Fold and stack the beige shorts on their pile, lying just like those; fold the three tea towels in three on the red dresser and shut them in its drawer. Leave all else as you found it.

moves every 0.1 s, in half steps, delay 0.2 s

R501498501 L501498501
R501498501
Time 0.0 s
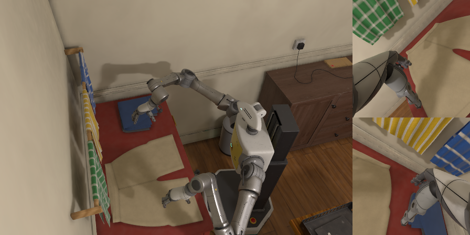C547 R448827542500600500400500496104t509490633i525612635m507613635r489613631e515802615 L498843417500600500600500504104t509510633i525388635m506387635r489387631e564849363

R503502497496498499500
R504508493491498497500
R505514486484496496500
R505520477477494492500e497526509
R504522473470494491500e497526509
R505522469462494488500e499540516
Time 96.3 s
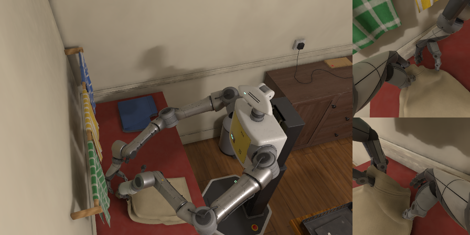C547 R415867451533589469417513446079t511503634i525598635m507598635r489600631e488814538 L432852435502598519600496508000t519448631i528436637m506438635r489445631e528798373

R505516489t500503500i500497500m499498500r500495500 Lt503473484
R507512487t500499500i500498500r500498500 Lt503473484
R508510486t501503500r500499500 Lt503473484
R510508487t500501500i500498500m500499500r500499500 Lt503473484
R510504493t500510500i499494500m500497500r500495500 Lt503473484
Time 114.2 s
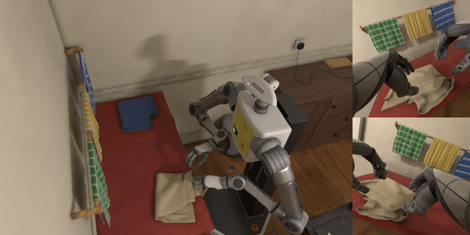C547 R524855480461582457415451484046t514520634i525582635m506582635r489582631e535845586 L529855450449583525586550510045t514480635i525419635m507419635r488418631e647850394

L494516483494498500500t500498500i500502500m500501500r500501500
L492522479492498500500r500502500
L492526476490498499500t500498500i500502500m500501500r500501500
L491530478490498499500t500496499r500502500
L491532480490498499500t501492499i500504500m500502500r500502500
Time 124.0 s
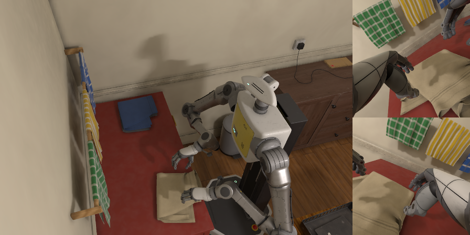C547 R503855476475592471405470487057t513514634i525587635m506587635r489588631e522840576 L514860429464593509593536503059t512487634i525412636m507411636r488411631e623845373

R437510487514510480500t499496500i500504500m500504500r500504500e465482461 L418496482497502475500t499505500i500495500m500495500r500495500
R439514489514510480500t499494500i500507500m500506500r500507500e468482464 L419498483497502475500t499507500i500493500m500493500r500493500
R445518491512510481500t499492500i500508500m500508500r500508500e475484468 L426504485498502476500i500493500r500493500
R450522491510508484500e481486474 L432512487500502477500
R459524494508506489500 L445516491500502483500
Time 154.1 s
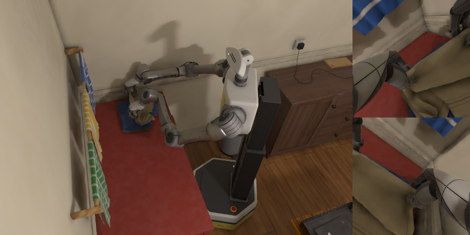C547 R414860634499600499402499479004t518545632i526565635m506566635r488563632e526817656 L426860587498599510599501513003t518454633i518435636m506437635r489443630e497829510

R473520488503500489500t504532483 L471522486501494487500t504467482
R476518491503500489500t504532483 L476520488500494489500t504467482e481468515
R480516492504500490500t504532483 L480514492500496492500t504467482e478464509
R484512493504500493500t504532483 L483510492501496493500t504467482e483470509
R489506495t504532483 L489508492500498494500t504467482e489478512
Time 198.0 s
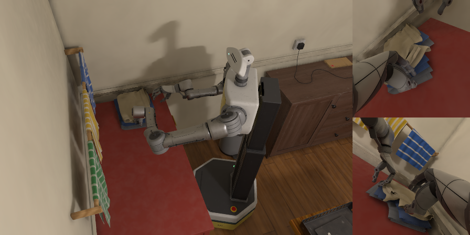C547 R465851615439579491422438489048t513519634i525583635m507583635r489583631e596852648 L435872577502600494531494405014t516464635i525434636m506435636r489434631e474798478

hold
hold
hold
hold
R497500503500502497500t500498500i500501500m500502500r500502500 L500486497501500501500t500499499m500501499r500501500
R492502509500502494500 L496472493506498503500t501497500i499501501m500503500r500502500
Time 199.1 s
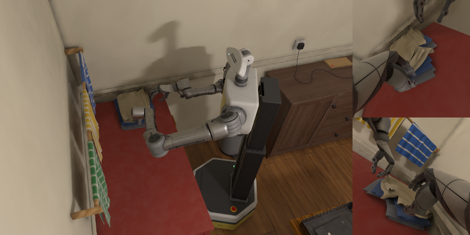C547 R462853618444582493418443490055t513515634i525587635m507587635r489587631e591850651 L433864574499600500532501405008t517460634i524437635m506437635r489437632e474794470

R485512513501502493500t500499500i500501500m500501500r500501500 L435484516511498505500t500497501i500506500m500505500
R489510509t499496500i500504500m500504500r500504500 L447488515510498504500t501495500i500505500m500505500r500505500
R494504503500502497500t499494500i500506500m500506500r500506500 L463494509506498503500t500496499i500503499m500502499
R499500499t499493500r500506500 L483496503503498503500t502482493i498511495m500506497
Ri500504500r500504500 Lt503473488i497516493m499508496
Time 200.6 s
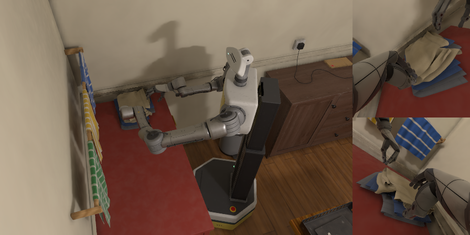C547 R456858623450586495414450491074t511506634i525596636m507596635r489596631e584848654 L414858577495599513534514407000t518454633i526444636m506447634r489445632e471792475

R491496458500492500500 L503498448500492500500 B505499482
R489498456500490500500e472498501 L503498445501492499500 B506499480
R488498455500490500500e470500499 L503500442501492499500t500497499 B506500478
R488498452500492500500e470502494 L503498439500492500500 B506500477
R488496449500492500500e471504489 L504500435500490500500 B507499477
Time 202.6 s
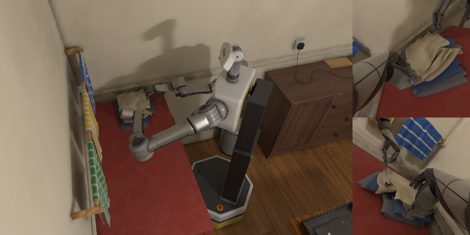C547 R456858623450587495414450491074t511506634i525596636m507596635r489596631e583852652 L414858577495599514534515407000t518454633i526444636m506447634r489445632e454794465

hold
L503498500
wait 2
L494498503i499502499
R501498501 L483498506
R499500504 L468498513
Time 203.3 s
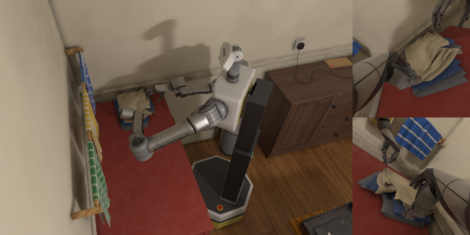C547 R456858623450587495414450491074t511506634i525596636m507596635r489596631e583852652 L414858577495599514534515407000t518454633i526444636m506447634r489445632e454794465

R497502506 L457500519
R497504506 L447500527
R497506509 L440500531
R496508510 L440502537
R495510509 L443504539499498501500
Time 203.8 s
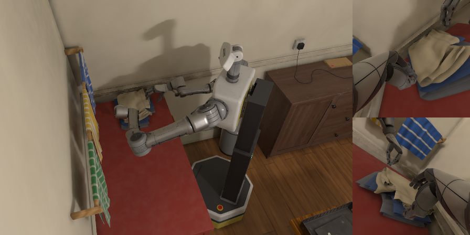C547 R455858623450587495414450491074t511506634i525596636m507596635r489596631e583851652 L404859581495599514534514407000t518454633i526444636m506447634r489445632e450791473

R495512509 L450510543
R493514510 L459518546
R493520510 L467532543
R493526510 L474544539
R494530506 L488550524
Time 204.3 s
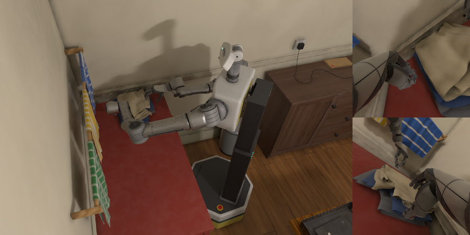C547 R453862626450587495414450491074t511506634i525596636m507596635r489596631e582851652 L389862592496599513534514407000t518454633i526444636m506447634r489445632e447791492

R494526503 L499546510
R496520499 L504534501
R500512497 L506520500
R501506499 L506510497500500500500e502504513
hold
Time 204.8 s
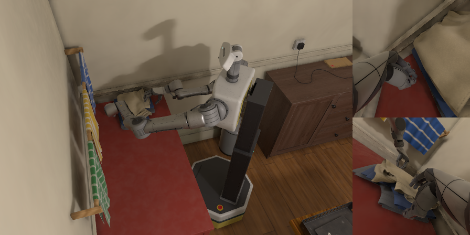C547 R451869628450587495414450491074t511506634i525596636m507596635r489596631e582852650 L385874598495599513534514407000t518454633i526444636m506447634r489445632e449798504

hold
hold
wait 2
L506496500
hold
hold
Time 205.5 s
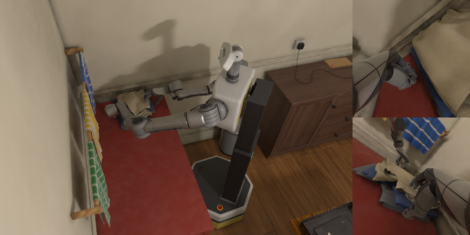C547 R451870628450587495414450491074t511506634i525596636m507596635r489596631e582853650 L386875598495599513534514407000t518454633i526444636m506447634r489445632e449798505

hold
R499498499 L510498501
R497498497 L514498503
R496498496 L516496501
R494498497 L516496501
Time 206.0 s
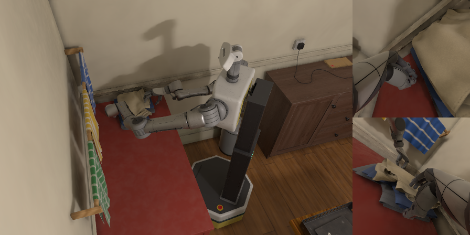C547 R451870628450587495414450491074t511506634i525596636m507596635r489596631e582853650 L386875598495599513534514407000t518454633i526444636m506447634r489445632e449798504

R496498499 L517498502
R497498497 L516498504
R497498497 L516498504
R496498499 L516498501t500498499
R499498499 L513498501
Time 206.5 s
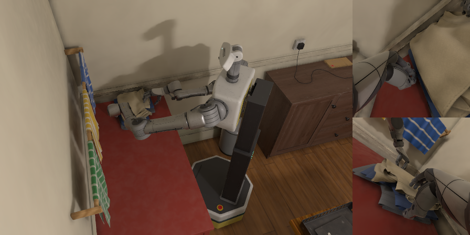C547 R449870627450587495414450491074t511506634i525596636m507596635r489596631e581853649 L390875599495599513534514407000t518454633i526444636m506447634r489445632e449798503

Rt500501500
hold
Rt500502500
Rt500502500
R501498499t500503500 L510498501
R500498497
L510498501
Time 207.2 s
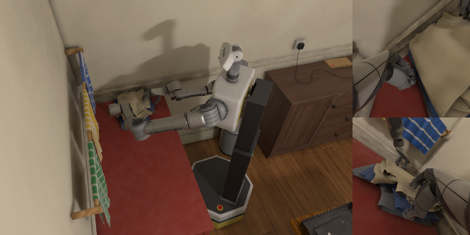C547 R448870627450587495414450491075t511505634i525596636m507596635r489596631e580853649 L391875599495599513534514407000t518455633i525444636m506447634r489445632e449798502

R500498494 L511498500
R501498493t501504500
R503498491 L510498498
R504498490 L511498497
R504498487t501505501 L510498496
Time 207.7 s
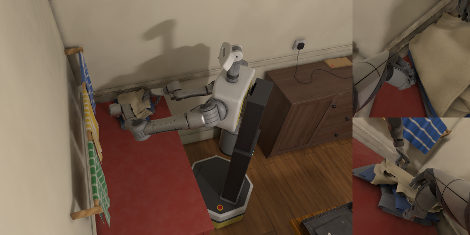C547 R448870626451587495414450491076t511504634i525596636m507596635r489596631e579853649 L391875599495599513534514407000t518454633i525444636m506447634r489445632e449798501

R504498484t501506501 L510498493
R504496484 L508498491
R505496483 L508498491
R505498483t501507500 L508498491
R507498484 L508498491
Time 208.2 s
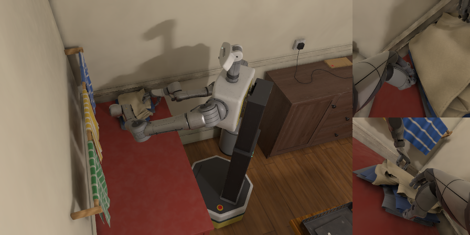C547 R449870624451587495414450491076t511504634i525596636m507596635r489596631e580854647 L392875598495599513534514407000t518454633i525443636m506446634r489445632e449798499

R505496486 L507498493
R504496487t501506500 L506496494
R503496491 L507498496
L506498497
hold
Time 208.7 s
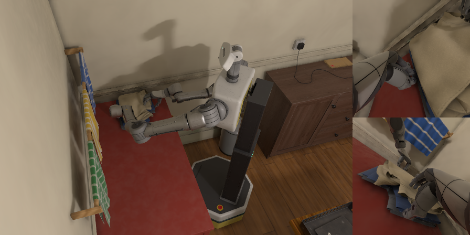C547 R450870620451587495414450491074t511506634i525596636m507596635r489596631e581855644 L393875596495599513534514407000t518454633i525443636m506446634r489445632e449798497

Lt500498500
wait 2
R504498498 L501496499
R506498500t501504501 L497496497
R507498501 L489496495
R509500503 L484498493i499503499
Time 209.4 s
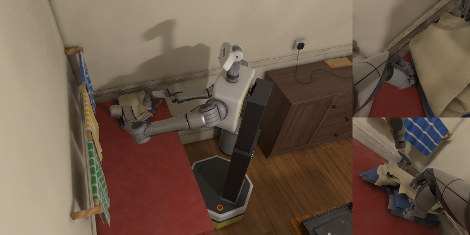C547 R451870620450587495414450491072t512507634i525596636m507596635r489596631e581855644 L393875596495599513534514407000t518454633i526443636m506446634r489445632e449798497

R507504501t500501500 L489502495
R506508500t500497499 L493506496
R506512500t499496499 L499512499
R503516500t499496499 L501516499
R497512497 L510512501
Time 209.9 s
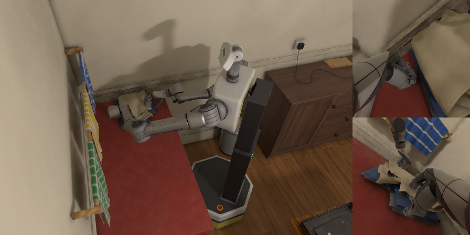C547 R452871620450587495414450491070t512510634i525596636m507596635r489596631e583856644 L390876595495599513534514407000t518454633i525444636m506446634r489445632e449798499

R491504497t500499500 L514504503
R491498497 L516498501e499496501
R493498496 L516498501
R497498497
hold
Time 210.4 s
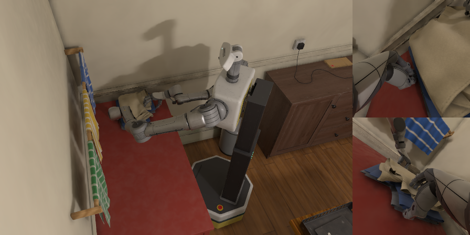C547 R451873620450587495414450491074t511505634i525596636m507596635r489596631e582856643 L391879595495599513534514407000t518454633i525443636m506446634r489445632e450799499

Rt500503501
Rt501504501
hold
R501498499t501505500
L510498501
R503498494t501506500 L510498498
R504498490 L513498495
R505496489t501506501 L514498494i500503499
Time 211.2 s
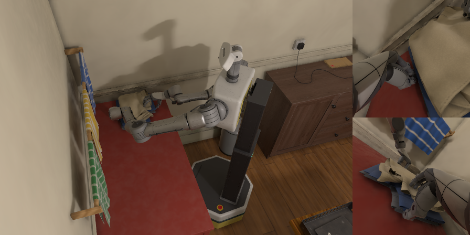C547 R450873620451587495414450491076t511503634i525596636m507596635r489596631e581856642 L391879595495599513534514407000t518454634i525444636m506446634r489445632e449799498

R505496486t501507501 L513498493
R505498486t501508501 L513498490
R505498486 L513498490
R505498486t501509500 L514498491
R505498486t502510500 L513498493
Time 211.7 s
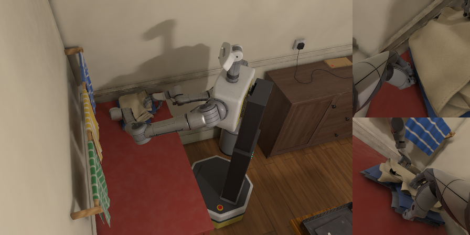C547 R451873617451587495414450490077t511503634i525596636m507596635r489596631e582857641 L393879593495599513534514407000t518454634i525444636m506446634r489445632e450799496

R504498484 L513498493
R504498484t502511500 L513498493
R505496486t502511501 L513498493
R504496487t502512501 L513498495
L511498497
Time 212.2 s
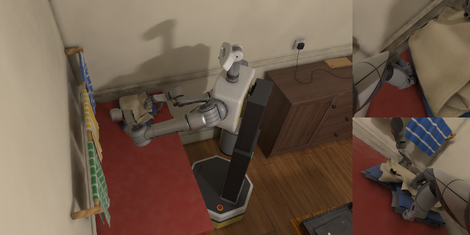C547 R453873614451587495414451490076t511503633i525596635m507596635r489596631e583858638 L394879591495599513534514407000t518454634i525444636m506446634r489445632e450800492

R500498494
Rt502513500 L511498500
hold
Rt502514500 L510498501
hold
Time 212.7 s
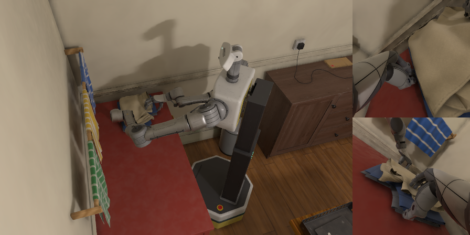C547 R453873613451587495414451490076t511504634i525596636m507596635r489596631e583859637 L394879590495599513535514407000t518454634i525444636m506446634r489445632e450800491

R501496496t502514500 L507496501
R506496497t502515500 L501496499
R511494500 L494494497
R516488504 L491486495
R517484505t501509500 L493476490
R516474507t501504500 L495452485t500500499i499500500m500498501r500498500
